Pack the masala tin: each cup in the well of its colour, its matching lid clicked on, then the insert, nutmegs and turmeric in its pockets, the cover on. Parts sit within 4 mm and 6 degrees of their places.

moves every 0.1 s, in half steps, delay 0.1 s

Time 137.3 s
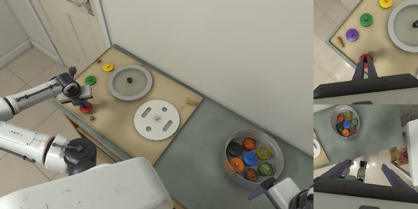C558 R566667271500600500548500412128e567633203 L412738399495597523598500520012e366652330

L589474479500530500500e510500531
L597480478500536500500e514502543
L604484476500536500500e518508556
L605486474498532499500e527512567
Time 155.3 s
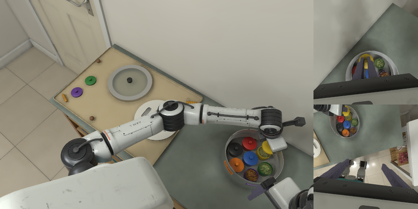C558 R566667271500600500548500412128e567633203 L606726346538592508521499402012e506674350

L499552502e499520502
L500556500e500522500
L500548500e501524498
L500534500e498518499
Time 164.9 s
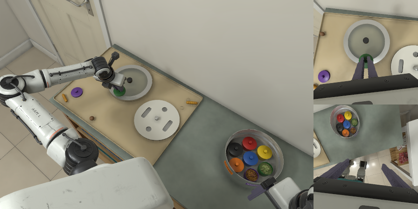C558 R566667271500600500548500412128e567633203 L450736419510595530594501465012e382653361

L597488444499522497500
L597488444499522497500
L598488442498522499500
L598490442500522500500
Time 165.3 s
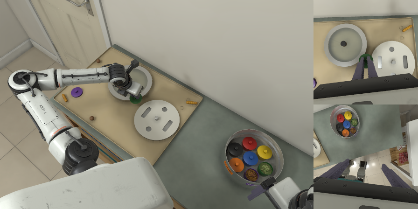C558 R566667271500600500548500412128e567633203 L472733406515595527587500450012e390657370

L597490444500522500500
L595488443500522500500
L595488443500522500500
L595488443499522497500
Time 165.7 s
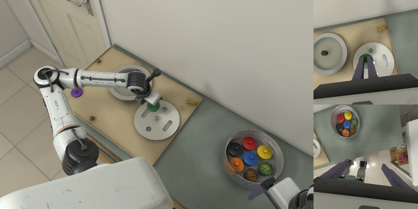C558 R566667271500600500548500412128e567633203 L496730392520595524575501434012e405667381

L597488444499522497500
L597488444500520500500e604538529
L596488441500520500500e607526522
L597488444501522498500e604522512
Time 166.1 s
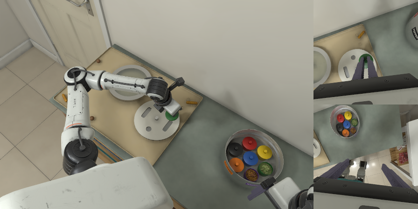C558 R566667271500600500548500412128e567633203 L517728380524595520564500423012e427675387

L595488443501522498500
L596488441501522498500
L596488441501522498500
L596488441500522500500
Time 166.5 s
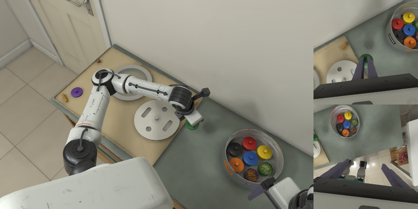C558 R566667271500600500548500412128e567633204 L536726369527595517552500415012e451679387

L595488443500522500500
L595488443499520497500
L595488443499520497500
L594488440501522498500
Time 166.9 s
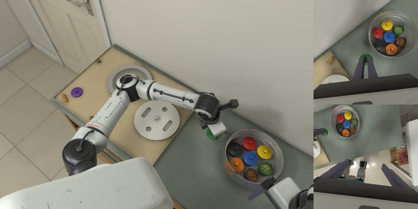C558 R566667271500600500548500412128e567633204 L557723356528595512538500407012e473680380

L596488441501522498500
L595488443501522498500e579480448
L595490443501524498500
L596492441499528496500
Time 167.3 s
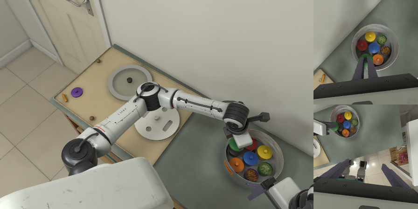C558 R566667271500600500548500412128e567633204 L578721344529595507521501402012e492676368

L595496443499530497500
L592500446501528498500
L579508452501518496500
L565514462
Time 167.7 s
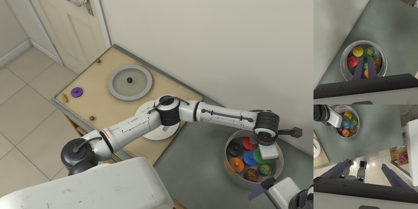C558 R566667270500600500548500412128e567633204 L597721332530595501502500400012e506672350

L542518477
L522518491
L509512499
L504506501
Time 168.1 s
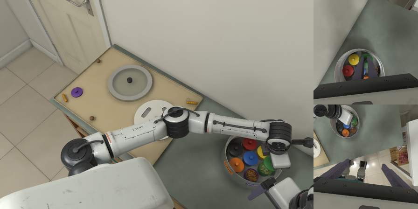C558 R566667271500600500548500412128e567633203 L604724328532595501502501400012e510672343

hold
L500502500
hold
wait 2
L500518500499500502500
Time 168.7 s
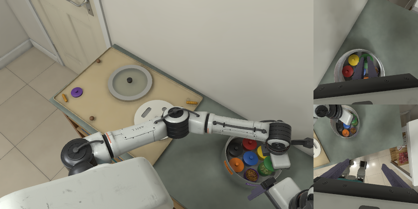C558 R566667271500600500548500412128e567633203 L604725328532595501502501400012e510673343

L502540501
L503554499
L501556498
L500548500
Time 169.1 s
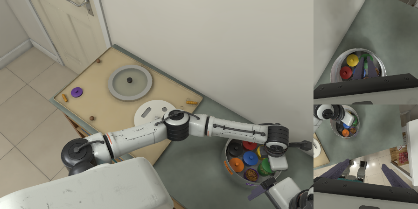C558 R566667271500600500548500412128e567633203 L604734328531595501502500400012e510678342

L500536500
L500526500e497504503
L500520500e497502503
L500514500
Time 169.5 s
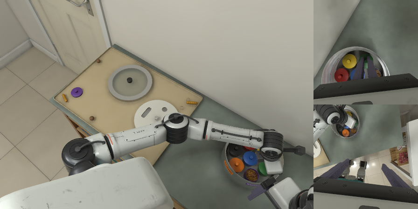C558 R566667271500600500548500412128e567633203 L604740328532595501502500400012e509680342

hold
hold
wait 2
L500508500
L500504500500500500518
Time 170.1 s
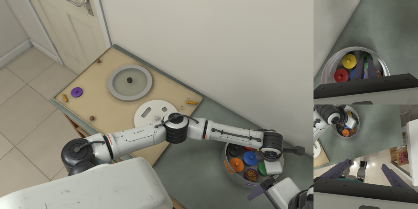C558 R566667270500600500548500412128e567633203 L604740328531595501502500400012e509680342

hold
hold
hold
hold
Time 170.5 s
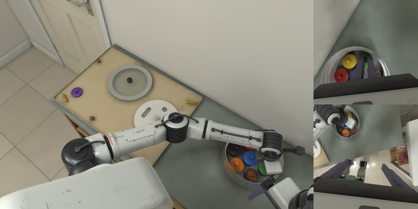C558 R566667271500600500548500412128e567633203 L604741328532595501502500400030e509680342

L500500500
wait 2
L497480503
L489458507
L467442516
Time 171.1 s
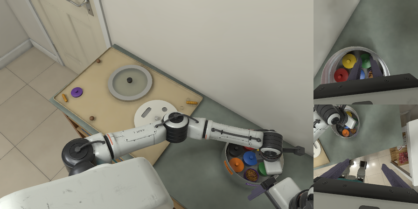C558 R566667271500600500548500412128e567633203 L603738329532595501502500400030e509678344

L442440526499498502500
L420452539499486504500
L404470548499472504500
L396486552498468506500
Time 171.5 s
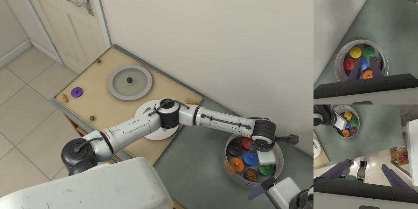C558 R566667271500600500548500412128e567633203 L589726335531595503509500400030e498678361

L392496552498470506500e430506570
L392504552498472506500
L392510552497472508500
L392514552497474508500
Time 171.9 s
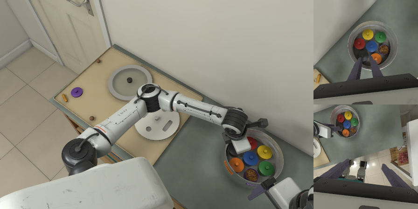C558 R566667271500600500548500412128e567633203 L566726346527596509531500405030e481680375

L392514550498476506500
L390514550498476506500
L390512551498474506500e403494537
L392512552498474506500
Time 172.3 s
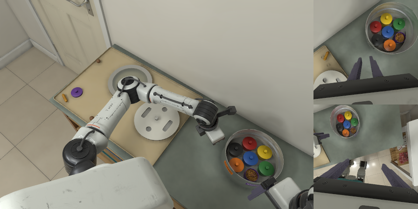C558 R566667271500600500548500412128e567633203 L542728357523597512548500412030e460681384

L392512550498476506500
L392512550498476506500
L392512550496474505500
L390514551496474505500
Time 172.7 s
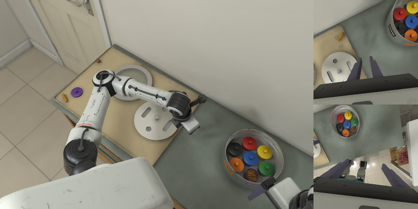C558 R566667271500600500548500412128e567633203 L516731369517597515566500425030e436678388

L392512550497476503500
L393512548497476503500
L392510550499476504500
L392510550498476506500
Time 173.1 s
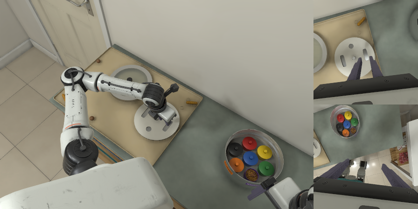C558 R566667271500600500548500412128e567633204 L495733379513598515577499436030e409669382

L393512548496476505500
L395512549497476503500
L393510548497476501500e421448435
L393510548497476501500e432456435
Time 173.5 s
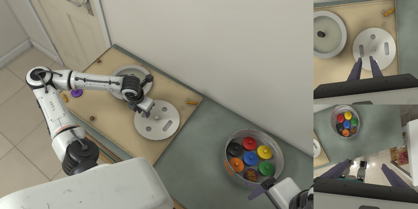C558 R566667271500600500548500412128e567633204 L471736389508598515587500451030e389657369

L395510549497476503500e445468442
L393512548497476503500
L393512548497476503500
L393510548497476501500
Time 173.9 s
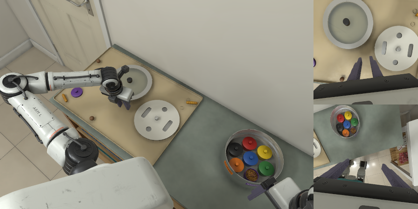C558 R566667271500600500548500412128e567633203 L444738401504599513596500471030e379650357

L393510548497474501500
L395510549497474501500
L395510549497476501500e487502478
L395510549497476503500e488510485
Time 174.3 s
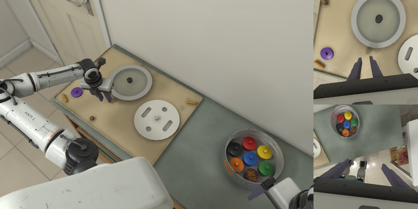C558 R566667271500600500548500412128e567633203 L421741412502599512599499489030e375648350

L396512547497476503500e494508494
L398510546497476501500
L403510545497478501500
L418508538497482501500
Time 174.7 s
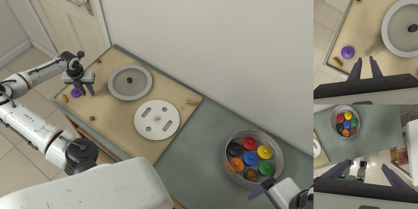C558 R566667271500600500548500412128e567633203 L401743420500600509600500505030e374650350

L434506529499486502500
L454504522500490500500
L471504515500492500500
L487502506
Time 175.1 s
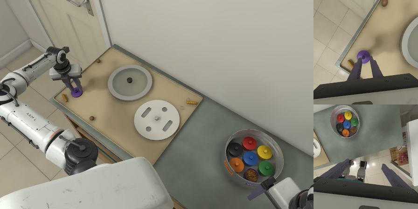C558 R566667271500600500548500412128e567633203 L388744426500600508599499515030e375652352

L496500501
hold
hold
hold
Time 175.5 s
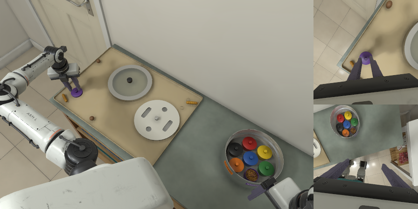C558 R566667271500600500548500412128e567633203 L387744427499600508599500516030e375652352

L500502500
L499508502
L499512502
L500512500
L500510500
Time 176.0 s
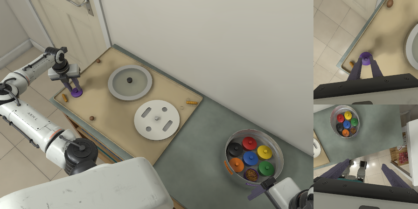C558 R566667271500600500548500412128e567633203 L387746427499600508599500516030e375653352

L500510500
L500510500
L500510500
L500508500
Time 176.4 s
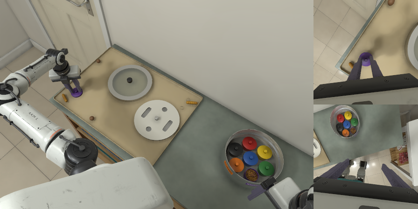C558 R566667271500600500548500412128e567633203 L387749427499600508599500516030e375654353

hold
hold
L500498500500500500470
hold
L500500500
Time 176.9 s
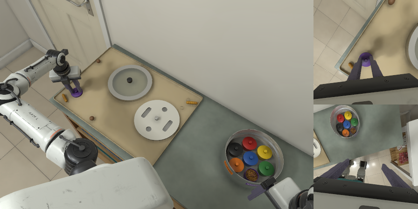C558 R566667271500600500548500412128e567633203 L387749427499600508599500516030e375654353

hold
hold
hold
hold
